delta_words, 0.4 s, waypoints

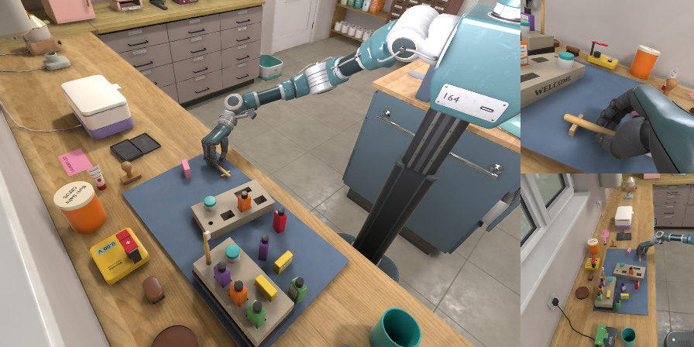R -108 666 716, 6 85 -52, -69 -34 -64, 6, tips 16 36 125, 24 57 126, 6 57 125, -10 40 63, -21 39 57. Camera 696, 4 70 71, 100 -6 0

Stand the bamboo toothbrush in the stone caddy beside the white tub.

R left 1 up 31 tipaway 4 cw 1 tipleft 2 close 6t501510497i499494498m499496498r500500495l500500497
